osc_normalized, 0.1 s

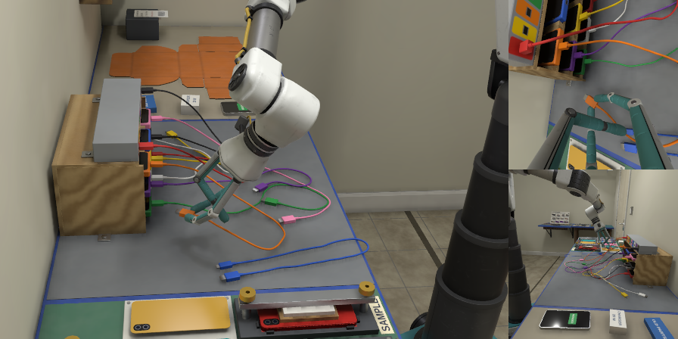R 664 -133 933, 38 -43 -82, -54 61 -58, 39, tips 0 53 154, 12 2 199, -13 2 198. Base. Camera 1068 762 1596, -44 -74 -50, -87 48 5

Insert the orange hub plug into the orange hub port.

[-0.041, -0.025, 0.093, 0.001, 0.000, -0.021, 0.73, 0.000, 0.000, 0.000, 0.000, 0.000, 0.000, 0.000, 0.000, 0.000, 0.000, 0.000, 0.000]
